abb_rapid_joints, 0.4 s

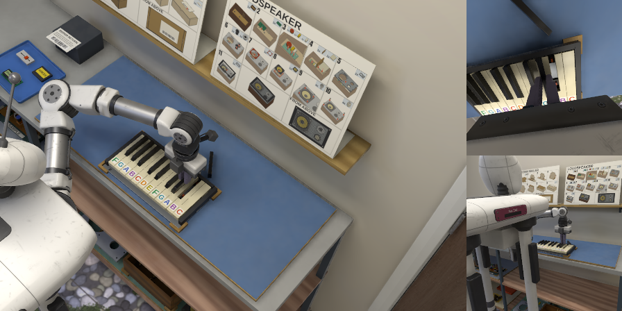R joints -50 106 72 121 67 97 -75, 612 -88 70, 0 1 -100, 1 -100 -1, 10. Torso joints 447. Base. Camera -78 -715 1480, 48 33 -81, 65 -76 7
MoveAbsJ [-50.4,106.1,71.9,120.6,67.1,97.4,-74.5], vmax, fine, tool0;
g_MoveTo 9.5;
Set_torso [446.6];
Set_base [0.0,0.0,0.0];

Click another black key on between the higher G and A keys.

MoveAbsJ [-51.4,106.4,70.7,120.8,66.2,98.0,-74.2], vmax, fine, tool0;
g_MoveTo 0.0;
Set_base [0.1,0.2,0.0];
